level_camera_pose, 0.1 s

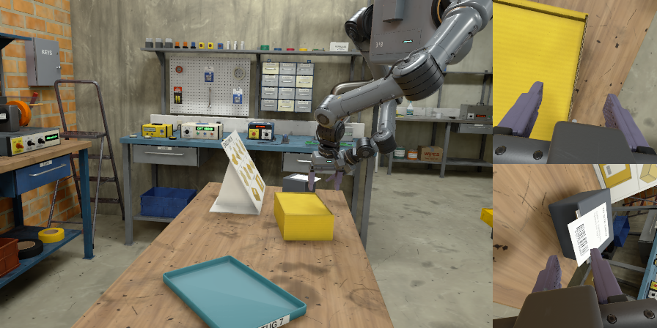R 353 376 1657, -62 64 45, -52 -77 38, 40. L 275 339 1315, 0 96 28, 100 -2 5, 79. Base. Camera 482, 1 20 98, 100 -3 0
R588594664438564545448423538040 L569585579500596528600498505079 B500500500

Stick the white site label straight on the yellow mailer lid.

R587596665438564546448423538040
